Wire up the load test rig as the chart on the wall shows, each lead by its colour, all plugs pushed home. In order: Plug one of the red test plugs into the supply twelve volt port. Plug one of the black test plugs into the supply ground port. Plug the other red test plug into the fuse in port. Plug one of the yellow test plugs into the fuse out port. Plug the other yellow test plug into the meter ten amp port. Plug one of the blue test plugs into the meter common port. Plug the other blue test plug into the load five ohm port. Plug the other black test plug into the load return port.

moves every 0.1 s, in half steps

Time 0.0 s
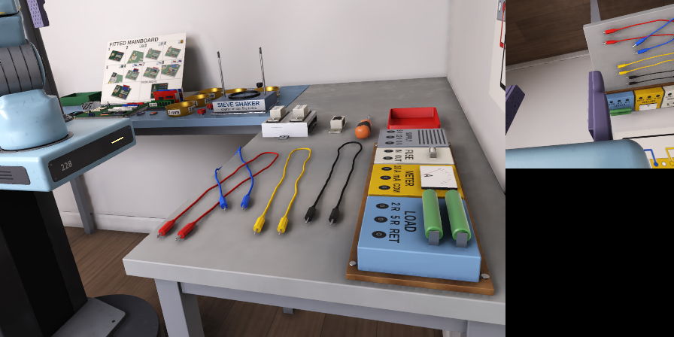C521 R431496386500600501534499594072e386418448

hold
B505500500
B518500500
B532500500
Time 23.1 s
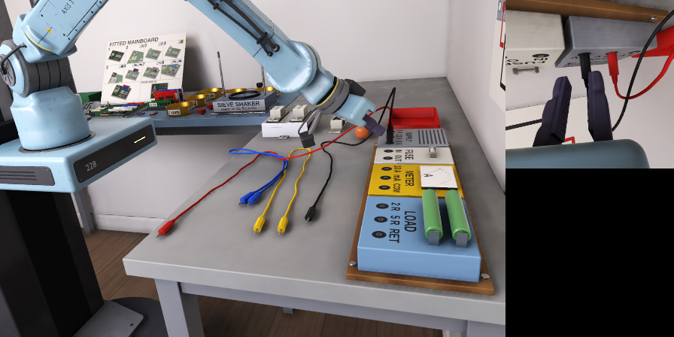C521 R549556434571569513478504597019e453466421

R415494477479482527500
R414500472479482527500
R414502472477482528500
R415502474477482528500
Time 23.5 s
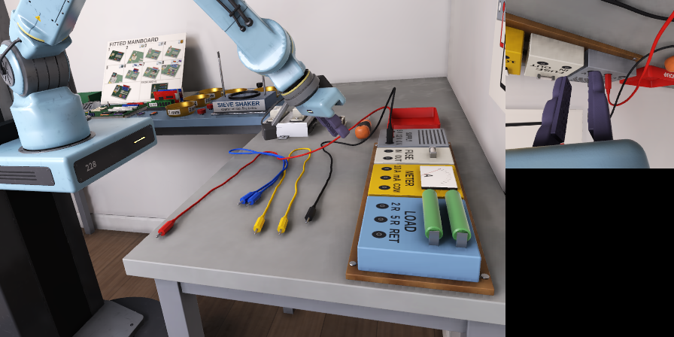C521 R530555429554584508464514592019e446454423

R415502471479482527500
R414500470477482525500
R415500471476482527500
R417500472477482528500
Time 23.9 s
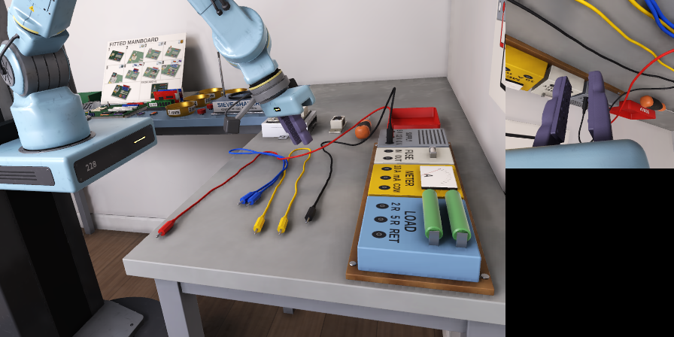C521 R511556423537593499449521583019e440446427

R420502470477482528500
R421502468477482528500
R424502468479482527500
R424502465476482527500
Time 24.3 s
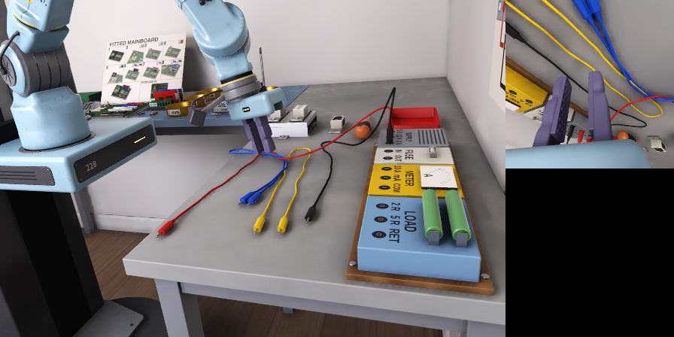C521 R494556416518597487434522571019e438440433

R428504467476484527500
R431504467479484527500
R430504463479482527500e507494524
R431502464477482525500e511496528
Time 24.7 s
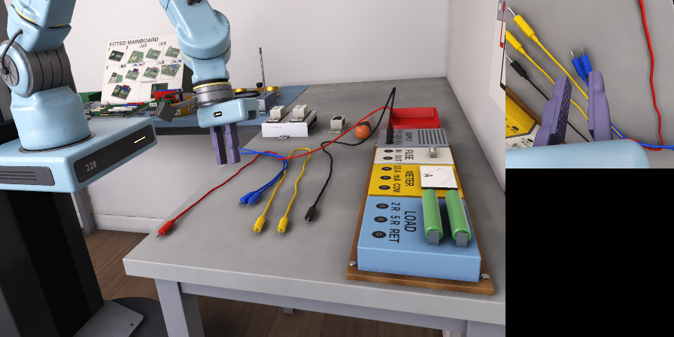C521 R478557408502596472421519558019e439437439

R432502466476484527500
R435502466477484525500
R435504463477482528500
R434504461477482528500
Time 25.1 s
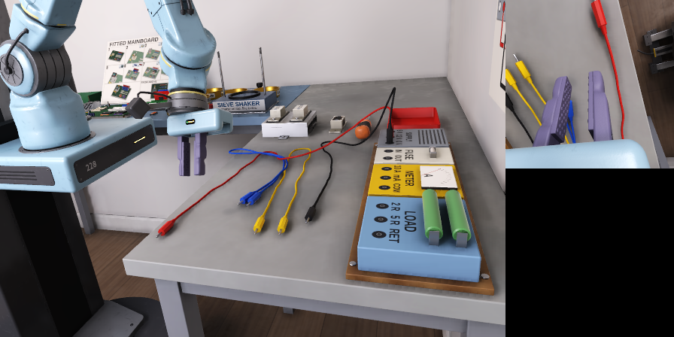C521 R463557400488589455411511545019e444438446

R442512464477482525500
R455528469477482525500
R476530479481486521500
R492518489
